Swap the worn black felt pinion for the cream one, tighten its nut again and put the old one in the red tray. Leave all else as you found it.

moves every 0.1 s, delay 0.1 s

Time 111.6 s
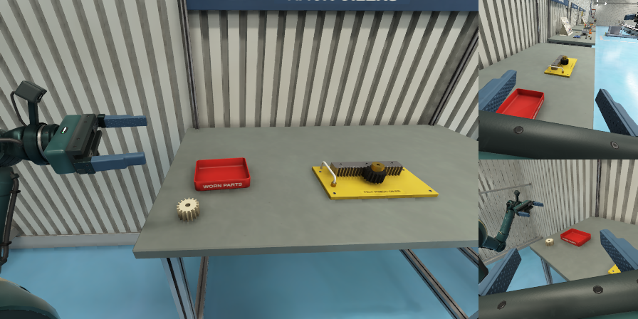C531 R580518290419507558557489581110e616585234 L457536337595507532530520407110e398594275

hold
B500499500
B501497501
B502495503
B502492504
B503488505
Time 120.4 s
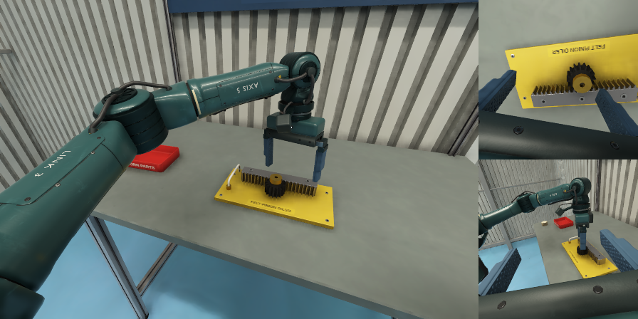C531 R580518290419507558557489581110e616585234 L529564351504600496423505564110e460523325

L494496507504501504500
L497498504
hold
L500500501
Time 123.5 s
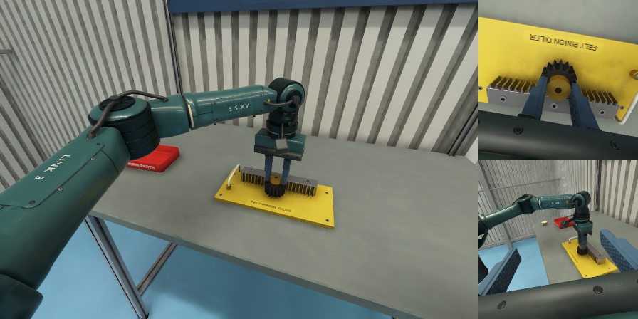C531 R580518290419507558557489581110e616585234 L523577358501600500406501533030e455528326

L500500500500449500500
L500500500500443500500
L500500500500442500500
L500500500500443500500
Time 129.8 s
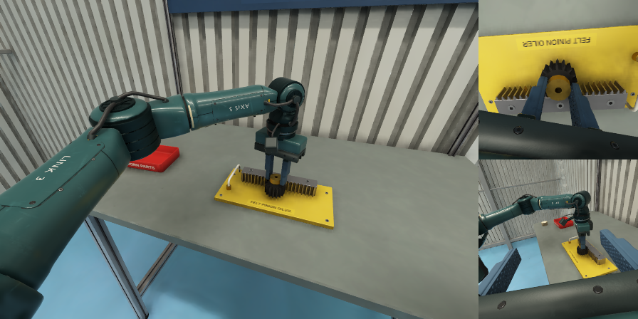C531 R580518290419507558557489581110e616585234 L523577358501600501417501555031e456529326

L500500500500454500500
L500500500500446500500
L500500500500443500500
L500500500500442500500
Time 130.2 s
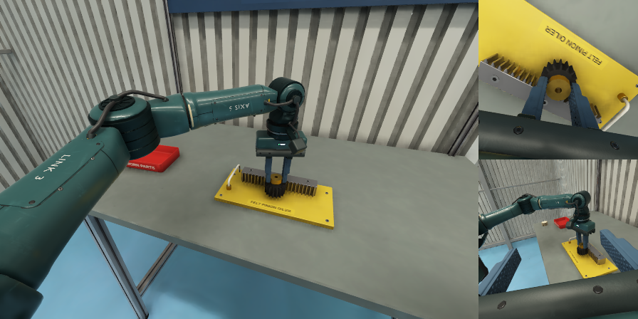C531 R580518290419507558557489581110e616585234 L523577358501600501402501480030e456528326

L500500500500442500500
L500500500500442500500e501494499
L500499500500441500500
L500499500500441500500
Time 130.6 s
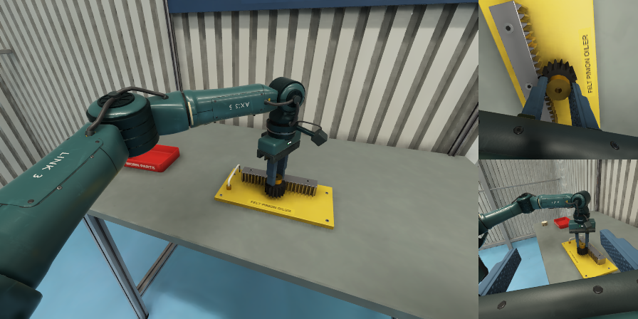C531 R580518290419507558557489581110e616585234 L523577358501600501440501420030e456527326

L500499500500441499500
L501499501500442499500
L501499501500442500500
L501499501500441500500
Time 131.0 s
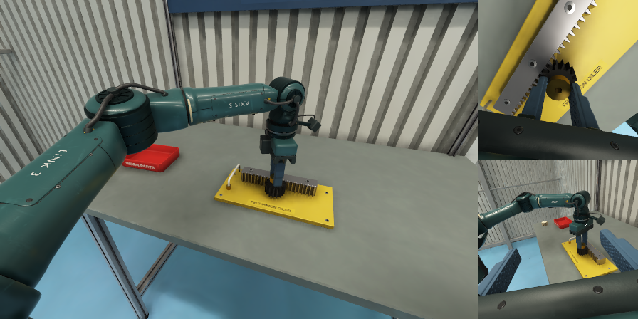C531 R580518290419507558557489581110e616585234 L523577358501600501519501402031e456525326

L500499501500442499500
L500499501500442499500e500493499
L500499501500442500500
L500499501500441500500
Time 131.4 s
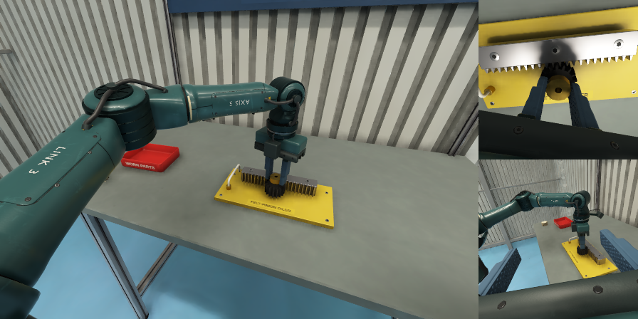C531 R580518290419507558557489581110e616585234 L523577358501600501591500458030e456523325

L500499502500441500500
L500498502500442500500
L500498502500442500500
L500498502500442500500
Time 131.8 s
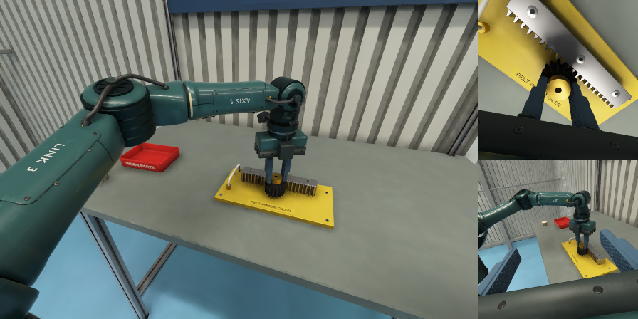C531 R580518290419507558557489581110e616585234 L523576358501600500596499529030e456521325

L499498502500442500500
L499498502500443500500
L499498501500449500500e501490497
L499498501500458500500
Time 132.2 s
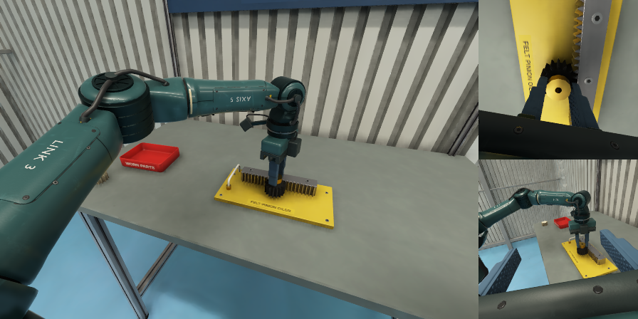C531 R580518290419507558557489581110e616585234 L524576358501600500544499590030e456520324

L499498501500475500500
hold
L499498501500498500500
hold
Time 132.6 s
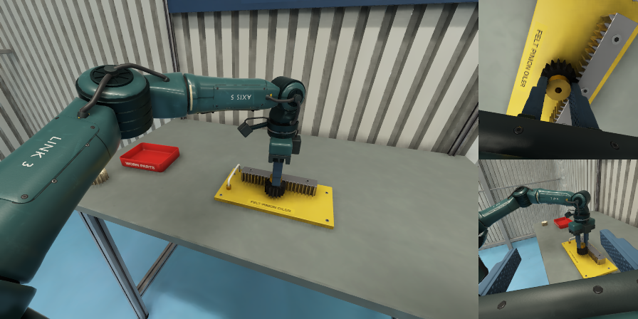C531 R580518290419507558557489581110e616585234 L524576358501600500516499599030e457517323

hold
L500500500
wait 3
L499499501500504500510
L499498501500510500500
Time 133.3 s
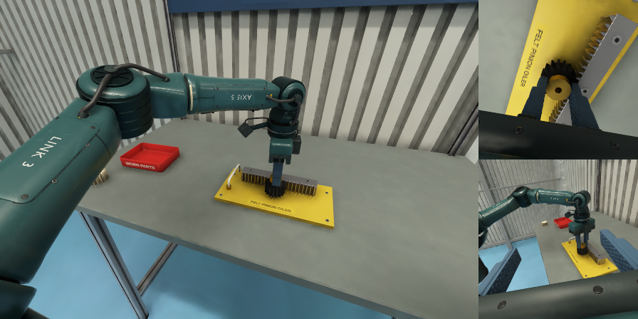C531 R580518290419507558557489581110e616585234 L524576358501600500517499599031e457517323

L499498501500522500500
L500500500500534500500
L500501500500546500500
L500500500500553500500
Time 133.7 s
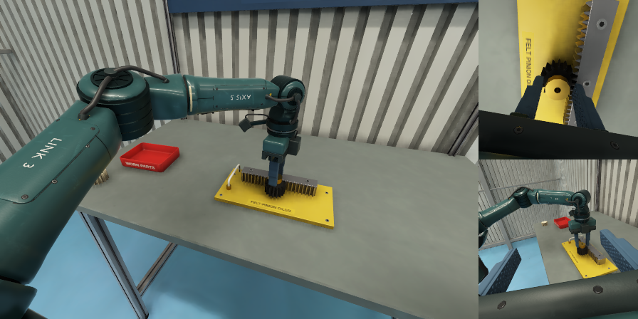C531 R580518290419507558557489581110e616585234 L523576358501600500550499587040e457518324

L500500500500557500500
L500500500501558500500
L500501500500559500500
L500500500500559500500
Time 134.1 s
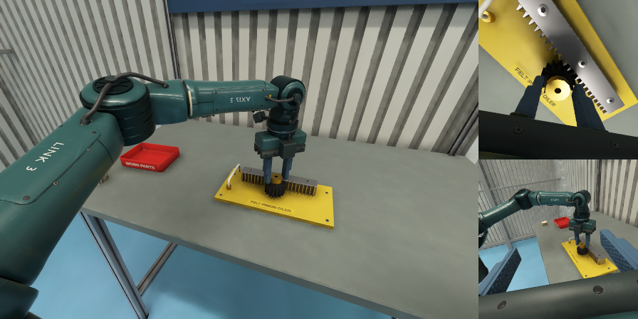C531 R580518290419507558557489581110e616585234 L523576358501600501597499522040e456521325

L500501500500558500500
L500500500500558500500
L500500500500559500500
L500500500500558500500
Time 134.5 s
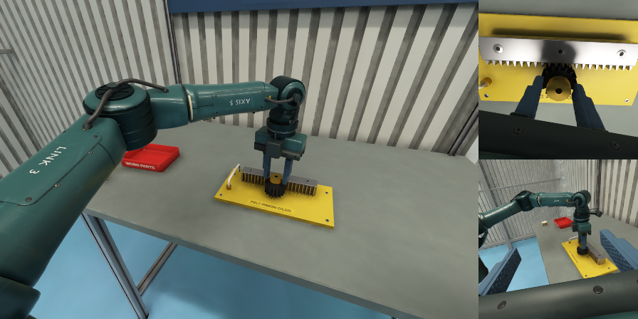C531 R580518290419507558557489581110e616585234 L523576358501600500582499443040e456523325

L500501500500558499500e500501501
L500500500500559499500
L500500500501558500500
L500500500500558500500
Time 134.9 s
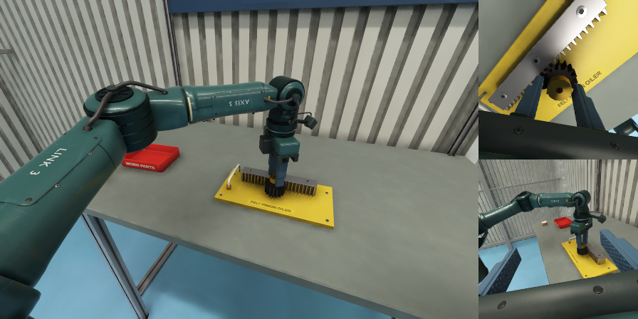C531 R580518290419507558557489581110e616585234 L523576358501600501512500401040e456524325

L500500500500557500500
L500500500500558500500
L500501499500558500500
L500501500500559500500
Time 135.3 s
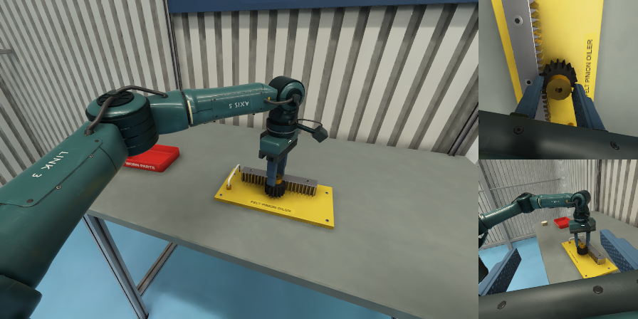C531 R580518290419507558557489581110e616585234 L523576358501600500427501432040e456527326

L500500500500558500500
L500500500500559500500
L500500500500558500500
L500501500501557500500
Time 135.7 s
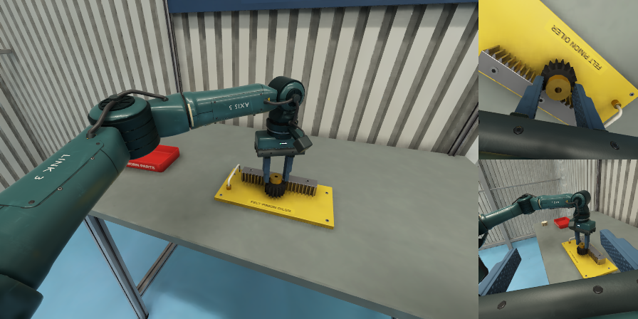C531 R580518290419507558557489581110e616585234 L523576358501600500400501498040e456528326

L500500500500550500500
L500500500500541500482
hold
L500500500500500500500
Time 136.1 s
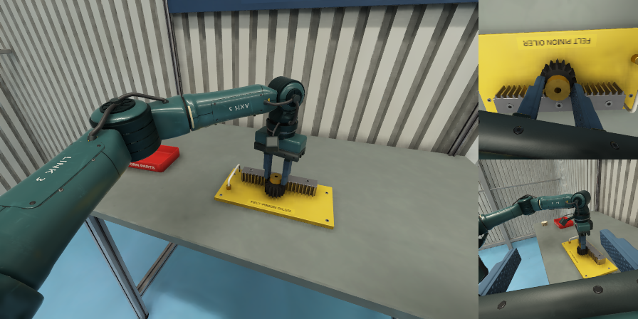C531 R580518290419507558557489581110e616585234 L523577358501600500420501559033e456529326

L500500501500480500500e500495499
L500500501500466500500
L500500501500454500500
L500500500500446500500
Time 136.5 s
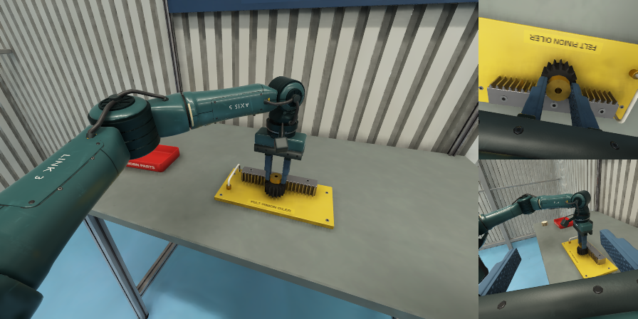C531 R580518290419507558557489581110e616585234 L523576358501600500402501521031e456528326

L500499500500442500500
L500499500500442500500
L500499500500442500500
L500499501500442500500
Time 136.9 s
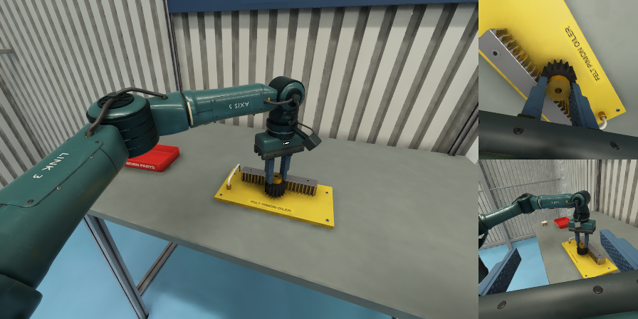C531 R580518290419507558557489581110e616585234 L523576358501600501419502442031e455527326

L500499501500442500500
L500499501500441500500
L500499501500442500500
L500499501500442500500e502493499
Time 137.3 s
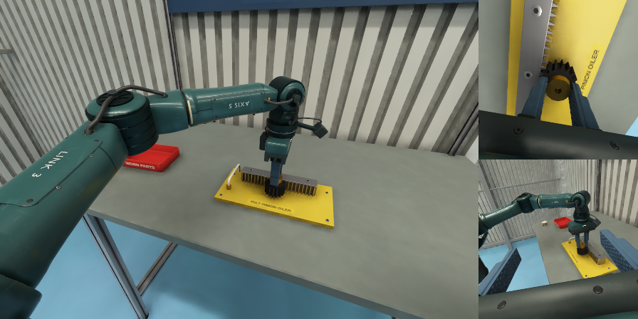C531 R580518290419507558557489581110e616585234 L523576358501600501478501402031e455526326

L500499501499442500500
L500499501500442500500
L500498501500441500500
L500498501500442500500
